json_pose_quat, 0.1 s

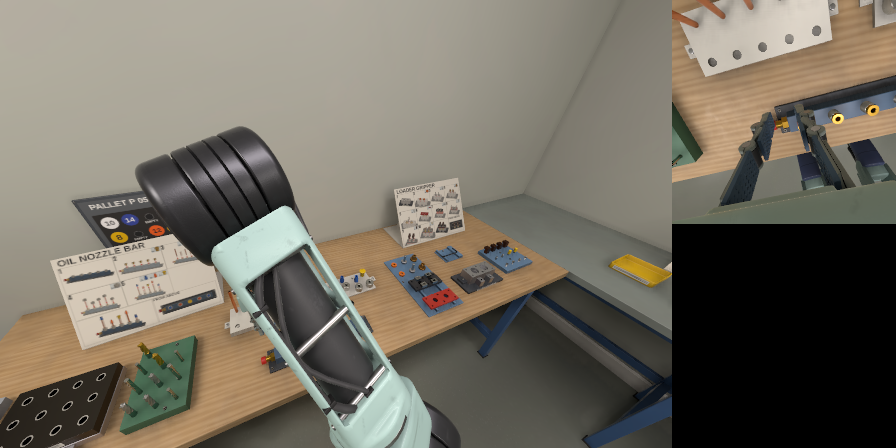R 439 144 119, 0 -1 -100, 0 -100 1, 33. Base. Camera 2 102 740, 77 -31 -55, -37 -93 0
{"arm": {"position": [0.439, 0.144, 0.119], "rotation": [0.005, 1.000, 0.001, 0.000], "gripper": 0.033}, "base": [0.000, 0.000, 0.000]}

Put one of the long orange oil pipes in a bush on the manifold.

{"arm": {"position": [0.461, 0.191, 0.106], "rotation": [0.001, 1.000, 0.001, 0.001]}}
